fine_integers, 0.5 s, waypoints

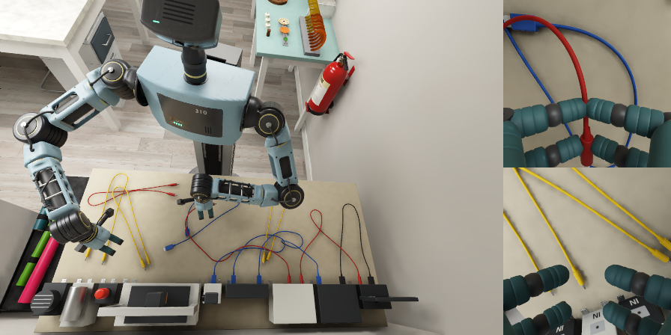R 503 -201 102, 0 0 -100, 22 98 0, 26, tips 19 -21 109, 19 21 109, -19 21 109, -19 -21 109. L 289 77 65, 0 -1 -100, -89 -45 0, 0, tips 19 5 108, 19 -7 108, -19 -11 108, -19 11 108. Base. Camera 549 212 984, -47 1 -88, -22 97 13
50267,-20113,10167,3473,31211,26,2643,1859,-2126,10929,1857,2137,10888,-1857,2120,10909,-1857,-2129,10918,28879,7725,6494,26720,-16415,57,0,1857,499,10774,1857,-679,10765,-1857,-1065,10766,-1857,1059,10770,0,0,0

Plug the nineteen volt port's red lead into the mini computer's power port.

50312,-20049,10102,3472,31208,-14,2665,1860,-2122,10935,1857,2235,10844,-1857,2095,10896,-1857,-2104,10905,35397,24084,13432,20341,-23970,-129,38,1857,-177,10303,1857,314,9989,-1857,-50,10060,-1857,46,10065,19,0,-4
